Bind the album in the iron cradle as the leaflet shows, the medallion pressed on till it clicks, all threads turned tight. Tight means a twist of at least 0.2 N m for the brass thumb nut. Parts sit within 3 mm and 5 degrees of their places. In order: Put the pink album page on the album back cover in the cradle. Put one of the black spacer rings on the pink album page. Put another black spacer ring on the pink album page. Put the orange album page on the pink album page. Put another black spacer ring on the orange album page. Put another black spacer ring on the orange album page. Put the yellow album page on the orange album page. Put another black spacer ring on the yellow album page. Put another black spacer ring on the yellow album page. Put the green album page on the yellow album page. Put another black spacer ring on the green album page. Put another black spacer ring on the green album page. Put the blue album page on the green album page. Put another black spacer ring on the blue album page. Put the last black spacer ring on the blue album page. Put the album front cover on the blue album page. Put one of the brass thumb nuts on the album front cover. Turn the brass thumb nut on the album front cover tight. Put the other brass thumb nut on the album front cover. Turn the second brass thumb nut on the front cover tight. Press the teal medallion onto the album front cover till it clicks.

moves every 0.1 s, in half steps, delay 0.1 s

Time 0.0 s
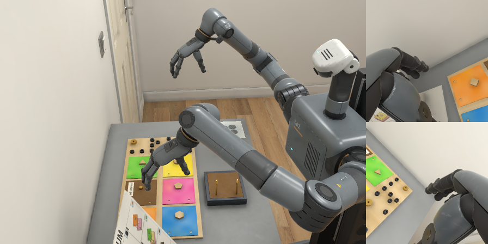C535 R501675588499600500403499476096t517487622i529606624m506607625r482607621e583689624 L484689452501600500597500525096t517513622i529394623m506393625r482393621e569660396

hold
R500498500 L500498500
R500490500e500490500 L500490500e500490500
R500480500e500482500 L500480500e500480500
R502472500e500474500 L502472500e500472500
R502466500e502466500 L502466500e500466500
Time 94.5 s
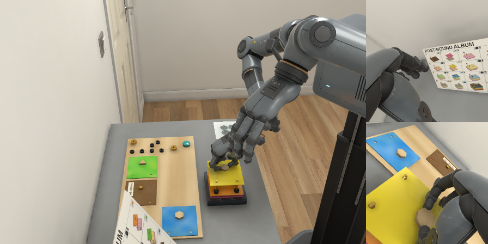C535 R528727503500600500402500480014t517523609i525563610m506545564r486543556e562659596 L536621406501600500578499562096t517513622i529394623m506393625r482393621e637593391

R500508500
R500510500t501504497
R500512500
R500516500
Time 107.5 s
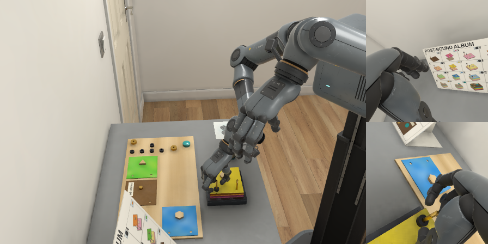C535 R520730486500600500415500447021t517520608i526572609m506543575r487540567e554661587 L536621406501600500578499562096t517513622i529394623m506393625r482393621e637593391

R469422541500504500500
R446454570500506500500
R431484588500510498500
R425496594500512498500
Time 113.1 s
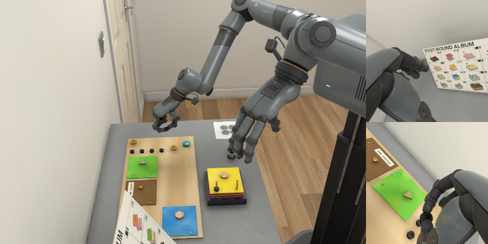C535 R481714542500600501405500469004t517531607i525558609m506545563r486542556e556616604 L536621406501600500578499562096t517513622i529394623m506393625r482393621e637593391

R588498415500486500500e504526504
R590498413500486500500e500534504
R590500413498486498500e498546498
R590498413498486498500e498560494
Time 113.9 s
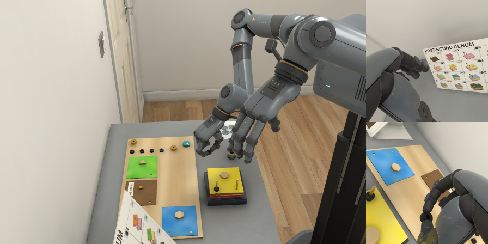C535 R520714504499600500412500452004t517531607i525558609m506545563r486542556e556642601 L536621406501600500578499562096t517513622i529394623m506393625r482393621e637593391

R582502420498492498500t501505499i499493496
R572504430498494498500
R549514455
R523522477
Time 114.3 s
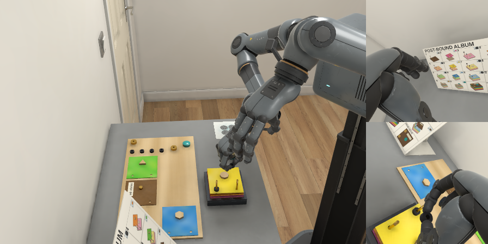C535 R535715489500600500415500447004t517531607i525558609m506545563r486542556e556657593 L536621406501600500578499562096t517513622i529394623m506393625r482393621e637593391

R508518494
hold
hold
hold
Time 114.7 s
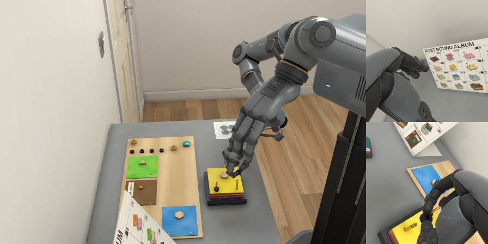C535 R538718486500600500415500447004t517530608i525558609m506545563r486542556e557662590 L536621406501600500578500562096t517513622i529394623m506393625r482393621e637593391

R500510498
R502522500
R502526500
R500522500
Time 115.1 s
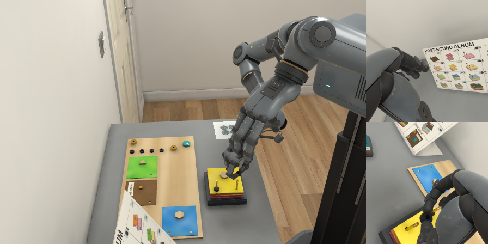C535 R538721486500600500415500447004t517530608i525558609m506545563r486542556e558663590 L536621406501600500578499562096t517513622i529394623m506393625r482393621e637593391

R500516500
R500512502
R500512500
R500514500
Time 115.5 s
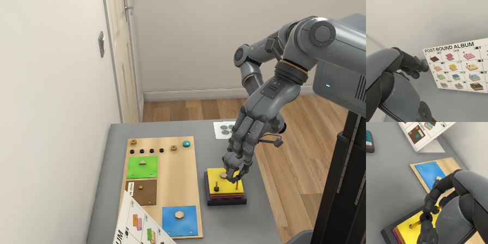C535 R538724486500600500415500447004t517530608i525558609m506545563r486542556e559664590 L536621406501600500578499562096t517513622i529394623m506393625r482393621e637593391

R500516500e498502498
R502522502e498502498
R500530502
R502534500
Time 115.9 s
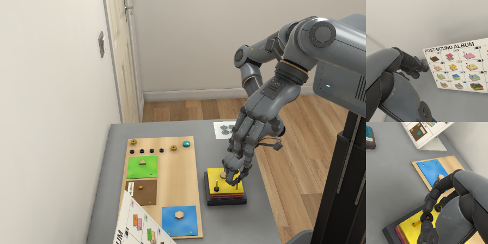C535 R538728486500600500415500447004t517531608i525558609m506545563r486542556e559665589 L536621406501600500578499562096t517513622i529394623m506393625r482393621e637593391

R502532500
R502524500
R502514500
hold
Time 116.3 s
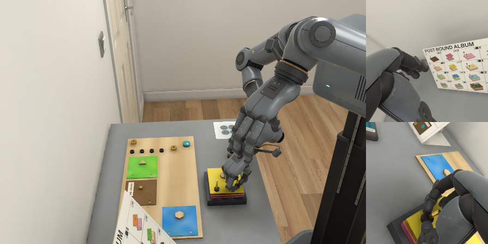C535 R538735486500600500415500447004t516530608i525557608m506545563r486542556e561667588 L536621406501600500578499562096t517513622i529394623m506393625r482393621e637593391

hold
hold
Rt502503499i500497499
R500498500t501500500i500499500
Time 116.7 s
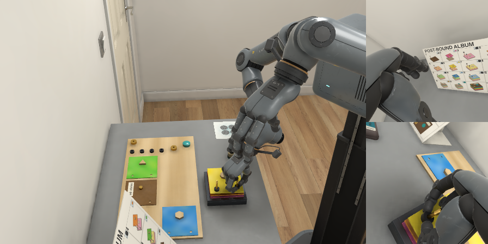C535 R538735486500600500415500447004t516530608i525557608m506545563r486542556e561667588 L536621406501600500578499562096t517513622i529394623m506393625r482393621e637593391

Rt500499500i500501500
Rt500498500i500502500
Rt500498500
Rt500497500i500503500
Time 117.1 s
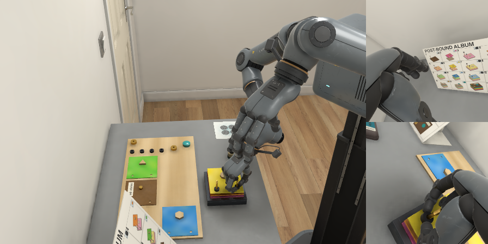C535 R538735486500600500415500447007t516529608i525559609m506545563r486542556e561667588 L536621406501600500578499562096t517513622i529394623m506393625r482393621e637593391

Rt500492500i501510500m500499504r500499504
Rt500489500i501515500m500500506r500498506
Rt500490501i501513500m500500506r500497507
Rt501495500i501508500m500500506r500499506
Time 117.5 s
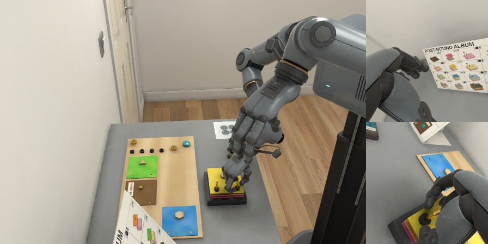C535 R538735486500600500415500447022t516519608i526571609m506544568r487541561e561667588 L536621406501600500578499562096t517513622i529394623m506393625r482393621e637593391

Rm500500505r500500504
Rt501500499m500499505r500501503
R500486500r500500502
R500462500
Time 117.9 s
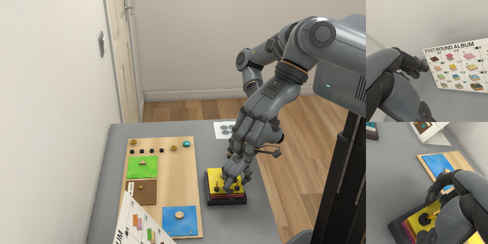C535 R538735486500600500415500447027t517516608i527576609m506544574r487540566e560667588 L536621406501600500578499562096t517513622i529394623m506393625r482393621e637593391

R494434504
R482414511e473454519
R455422525500502500500
R421454542502504500500
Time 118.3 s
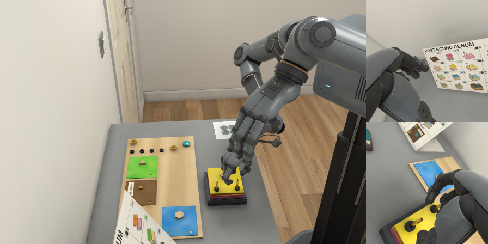C535 R535720488500600499415500447027t517517608i527576609m506543575r487540567e556658592 L536621406501600500578500562096t517513622i529394623m506393625r482393621e637593391

R402484555502504500500
R396496557500506500500
R394500559500508500500e489434520
R394500559500508500500
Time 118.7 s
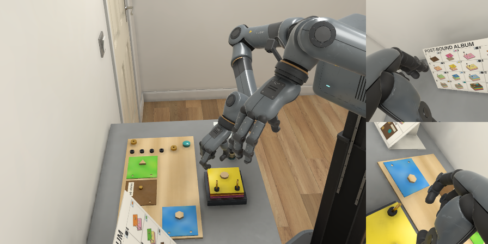C535 R514716499500600500413500451027t517517608i527576609m506543575r487540567e553642598 L536621406501600500578500562096t517513622i529394623m506393625r482393621e637593391

R394500557500508502500
R394502557500508502500
R394502557500508500500
R392500559500508500500
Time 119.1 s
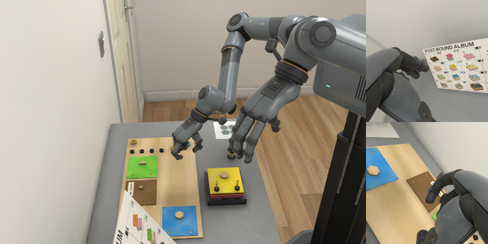C535 R491716512500600500410500456027t517517608i527576609m506543575r487540567e551635599 L536621406501600500578500562096t517513622i529394623m506393625r482393621e637593391

R394504559500508502500
R396512557500508502500e481502483
R399526553500506502500
R403544551500506502500
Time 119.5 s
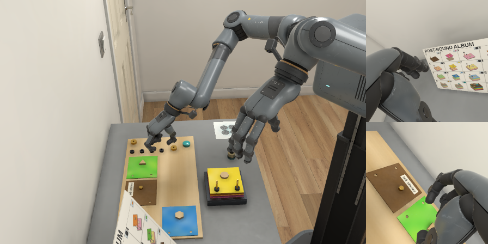C535 R467717525500600500408500461027t517517608i527576609m506543575r487540567e546635595 L536621406501600500578500562096t517513622i529394623m506393625r482393621e637593391

R421568542500506500500
R443588530500506502500
R466590517
R488572506
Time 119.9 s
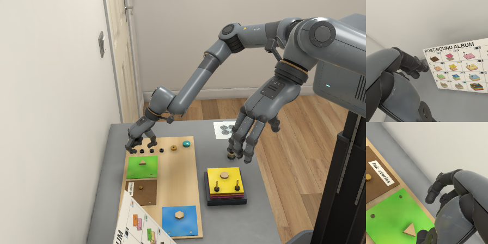C535 R452733534500600499406500465027t517517608i527576609m506543575r487540567e543648586 L535621406501600500578500562096t517513622i529394623m506393625r482393621e637593391

R500544502
R504520500
hold
hold
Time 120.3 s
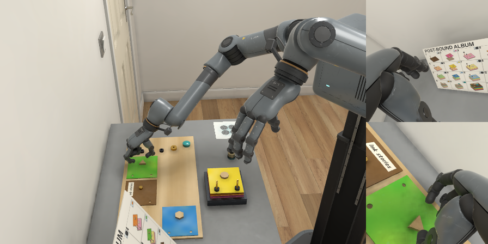C535 R451741534500600500406500465027t517517608i527576609m506543575r487540567e543653583 L536621406501600500578500562096t517513622i529394623m506393625r482393621e637593391

hold
R500514498t500505500i500495500
R500528498500502500500
R500528500
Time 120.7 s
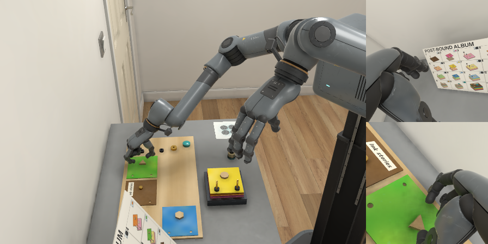C535 R451743534500600500406500465024t517518608i526574609m506543575r487540567e544655581 L536621406501600500578500562096t517513622i529394623m506393625r482393621e637593391

R500520500t500503500i500495500
R500510500i500495500
Ri500495500
Rt500502500i500495500
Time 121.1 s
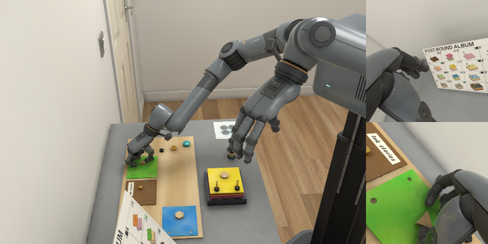C535 R451747534500600500406499466017t517522608i526568609m506543575r487540567e544656580 L536621406501600500578500562096t517513622i529394623m506393625r482393621e637593391

Rt500503500i500495500
Rt500504500i500495500
Rt500504500i500495500
Rt500499500i500495500
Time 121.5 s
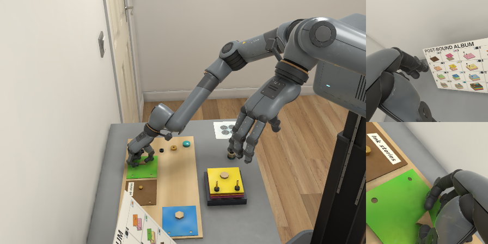C535 R451747534500600500406499466011t517525607i525562609m506543575r487540567e544656580 L536621406501600500578500562096t517513622i529394623m506393625r482393621e637593391

Rt500501500i500499500
Rt501504499i500497498m500500498r500500498
R500504502t501508498i500495497m500500497r500500497
hold
Rt500507498i499492497m500500497r500500497
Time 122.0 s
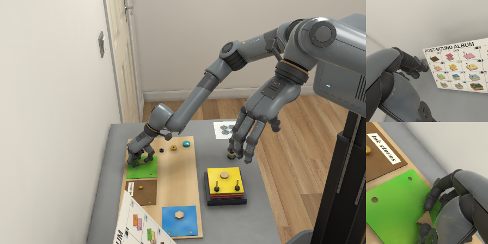C535 R451747534500600499406499466009t518527607i525562609m506543573r487540565e544657580 L536621406501600500578500562096t517513622i529394623m506393625r482393621e637593391

R498498500m500500497r500500497
R498492500m500500497
R500482500i499491496m500500497r500500497
R502476500
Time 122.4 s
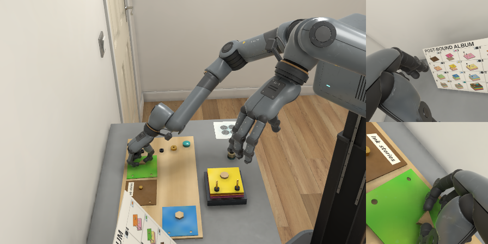C535 R451746534500600500406500466009t516528608i525562609m506543569r487540561e544655581 L535621406501600500578499562096t517513622i529394623m506393625r482393621e637593391

R502482502t502506497m500500497r500500497
hold
Rm500500497r500501498
R498500498
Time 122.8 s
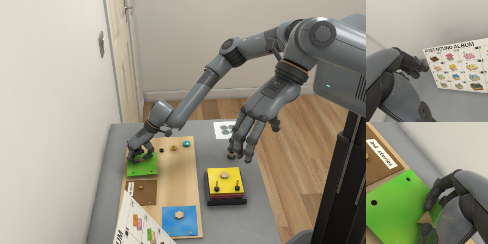C535 R451743534500600500406499466009t516528608i525562610m506544567r487540559e544654582 L536621406501600500578500562096t517513622i529394623m506393625r482393621e637593391

R498496498
R502472500m500501498r500501499
R508444500
R524418491e503440542
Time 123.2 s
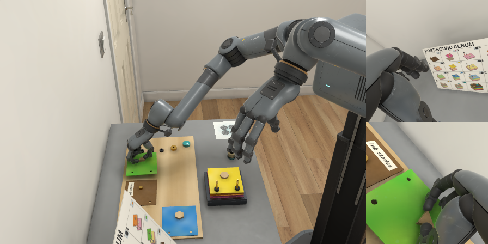C535 R451739534499600500406499466009t517528608i525562610m506544564r487542557e544650585 L535621406501600500578499562096t517513622i529394623m506393625r482393621e637593391

R546406483500502498500
R571412474
R593432463
R607456457
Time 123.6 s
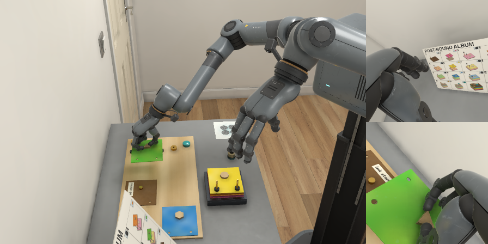C535 R460722530499600500406499467009t517528608i525562610m506545563r487542557e546639594 L536621406501600500578499562096t517513622i529394623m506393625r482393621e637593391

R615476455500502498500
R617490455
R617498453500502498500e518502515
R617500453
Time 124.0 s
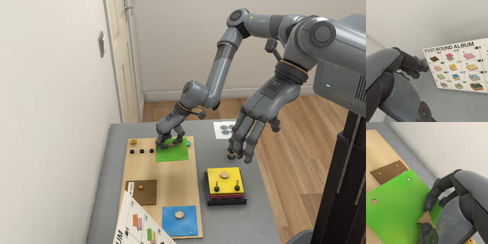C535 R487716519499600500405499468009t517528608i525562610m506545563r487542557e553634601 L536621406501600500578499562096t517513622i529394623m506393625r482393621e637593391

R617500453
R617500455500502498500
R613500455
R605508457e516560488
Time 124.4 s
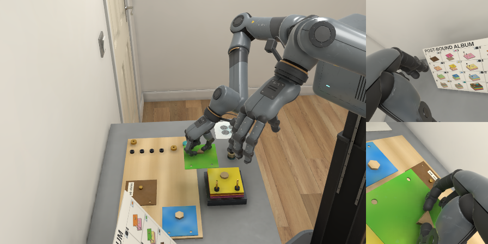C535 R513716509500600500405500469009t517528608i525562610m506545563r487542557e557643602 L536621406501600500578499562096t517513622i529394623m506393625r482393621e637593391

R591518461e514560484
R557528476
R524532489
R506522498
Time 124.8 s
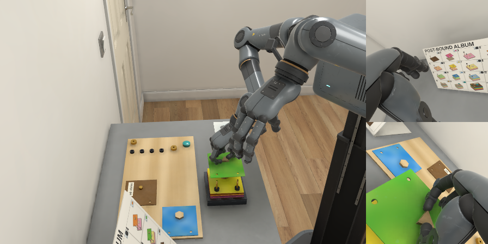C535 R529719503500600500405500469009t517528608i525562610m506545563r487542557e560652599 L536621406501600500578499562096t517513622i529394623m506393625r482393621e637593391

hold
hold
hold
R496500500
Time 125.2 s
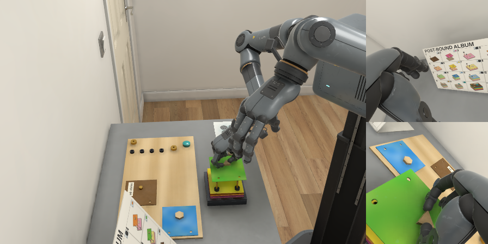C535 R529722502500600500405500469009t517528608i525562610m506545563r487542557e560654599 L536621406501600500578499562096t517513622i529394623m506393625r482393621e637593391

R494502500
R494502502
R498504502
R500506500
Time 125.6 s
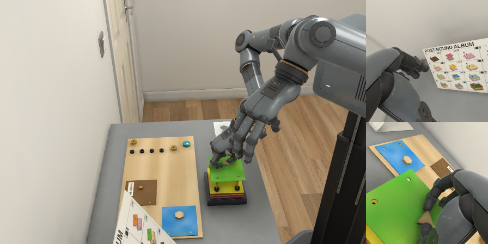C535 R528723503500600500405500469009t517528608i525562610m506545563r487542557e560653599 L536621406501600500578499562096t517513622i529394623m506393625r482393621e637593391

R502506500
R500506500
R500508500
R500508500
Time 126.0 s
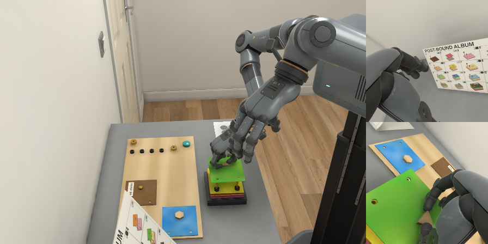C535 R528724503500600500405500469009t517528608i525562610m506545563r487542557e561654598 L536621406501600500578500562096t517513622i529394623m506393625r482393621e637593391

R500508500
hold
Rt502506498i499491495r500501499
hold
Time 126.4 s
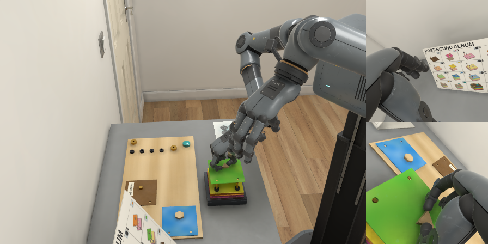C535 R528726502500600500405500469009t517528608i525562610m506545563r487542557e561655598 L536621406501600500578499562096t517513622i529394623m506393625r482393621e637593391

hold
R502502500
R504502500
R504504500
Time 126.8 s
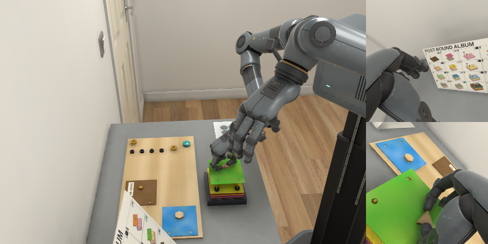C535 R528726502500600500405500469009t517528608i525562609m506545563r486543556e561655598 L536621406501600500578499562096t517513622i529394623m506393625r482393621e637593391

R502506500
R502508500
R502508500
R502510500
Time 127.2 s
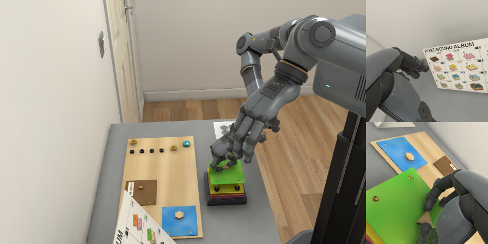C535 R529727502500600500405500469009t517527608i525562609m506545563r486543556e561656598 L536621406501600500578499562096t517513622i529394623m506393625r482393621e637593391

R502512500
R502516500
R502518502
R502516502
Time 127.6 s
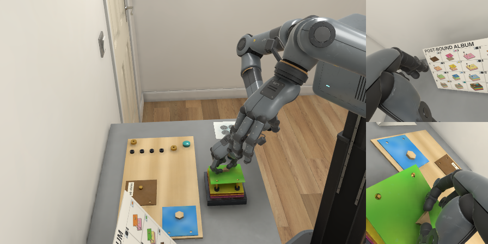C535 R528730502500600500405500469009t517528608i525562609m506545563r486543556e562658597 L535621406501600500578499562096t517513622i529394623m506393625r482393621e637593391

R502514502
hold
R502510502
R502510502502500500500
